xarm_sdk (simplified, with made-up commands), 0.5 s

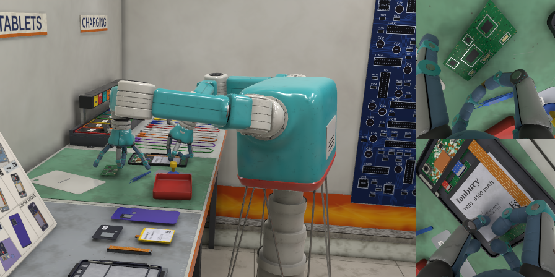R 407 48 820, 35 13 -93, -88 -31 -37, 6, tips 0 0 123, 19 0 91, 0 19 91, -19 0 91. L 490 239 831, 0 0 -100, 34 -94 0, 4, tips 0 8 111, 83 0 118, 0 -9 112, -83 0 118. Base. Camera -283 1464 1303, 35 -90 -25, -93 -38 4
right.set_servo_cartesian([407.3, 47.7, 819.9, -158.4, 0.1, -70.3])
right.set_gripper_position(38)
right.move_thumb(0.0, 0.1, 123.2)
right.move_index(19.4, 0.0, 91.2)
right.move_middle(0.0, 19.1, 91.2)
right.move_ring(-19.3, 0.0, 91.3)
left.set_servo_cartesian([489.7, 239.4, 830.6, 179.8, -0.2, 19.9])
left.set_gripper_position(26)
left.move_thumb(0.0, 8.4, 111.3)
left.move_index(82.9, 0.0, 118.2)
left.move_middle(0.0, -8.9, 112.0)
left.move_ring(-83.5, 0.0, 118.0)
base.move(0.0, 0.0, 0.0)

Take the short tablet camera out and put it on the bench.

right.set_servo_cartesian([407.0, 45.4, 807.2, -159.4, -0.2, -70.4])
right.set_gripper_position(63)
right.move_thumb(0.0, -3.2, 125.1)
right.move_index(19.0, 0.0, 91.7)
right.move_middle(0.0, 19.7, 91.5)
right.move_ring(-19.0, 0.0, 91.8)
left.set_servo_cartesian([457.2, 346.9, 825.9, 180.1, 0.1, 20.0])
left.set_gripper_position(0)
left.move_thumb(0.0, 6.4, 109.4)
left.move_index(88.2, 0.0, 114.7)
left.move_middle(0.0, -5.2, 109.2)
left.move_ring(-88.8, 0.0, 114.4)
